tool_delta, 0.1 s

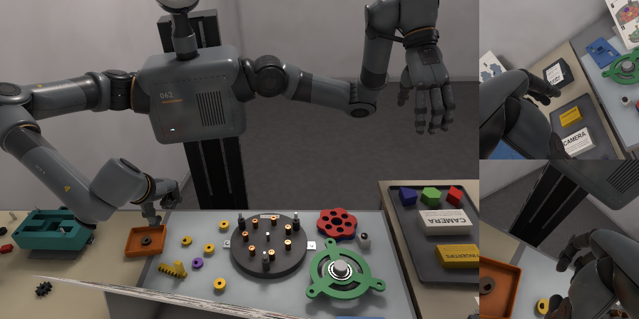R -249 556 572, 1 100 -1, 29 1 96, 18, tips 17 23 108, 26 70 109, 6 44 75, -13 40 66. L 329 382 634, 0 100 0, -3 0 100, 96, tips 17 13 122, 29 -106 123, 6 -107 125, -18 -107 121. Base. Camera 663, -7 58 81, 99 12 0

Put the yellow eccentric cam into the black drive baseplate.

R469508517499500466501t500500500i500500500m500500500r500500500 L500501500500500500500 B500500501
